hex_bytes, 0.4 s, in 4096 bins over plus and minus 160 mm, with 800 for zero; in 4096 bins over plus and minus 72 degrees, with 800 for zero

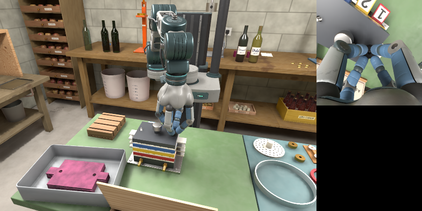R 54 366 524, 0 100 -1, 91 -1 -41, 15, tips 0 -17 158, 17 0 157, 0 17 157, -17 0 158. Base. Camera 510, 0 48 88, 100 -1 0

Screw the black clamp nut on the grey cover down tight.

7FF8028058017FFD52E638007FE7F37FB80080D80080480D800800800800800800
